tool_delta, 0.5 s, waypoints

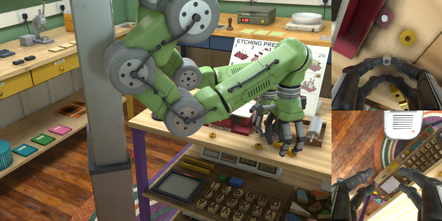R 300 531 861, 0 100 0, -24 0 97, 48, tips 18 -32 146, 18 32 147, -18 32 146, -18 -32 147. L 357 697 1208, 0 99 -10, 100 0 3, 11, tips 19 13 146, 18 -14 146, -18 -6 143, -18 6 143. Base. Camera 715, -2 43 90, 100 4 0

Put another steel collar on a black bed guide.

R500500500500500500499t500499500i500500500m500500500r500500500 L514483408500500501489t500488495i500517493m500507496r500493496 B500500500
